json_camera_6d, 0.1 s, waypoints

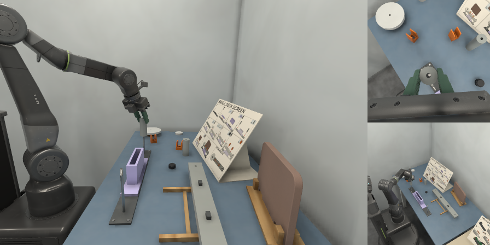R -194 -12 912, 19 75 63, 89 14 -44, 33. Base. Camera 405, 3 -97 -25
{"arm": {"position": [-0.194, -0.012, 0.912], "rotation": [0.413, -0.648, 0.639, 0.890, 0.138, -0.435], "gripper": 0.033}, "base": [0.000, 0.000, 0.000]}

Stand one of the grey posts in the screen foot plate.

{"arm": {"position": [-0.196, 0.047, 0.927], "rotation": [0.416, -0.650, 0.636, 0.888, 0.141, -0.437], "gripper": 0.000}, "base": [0.000, 0.000, -0.001]}
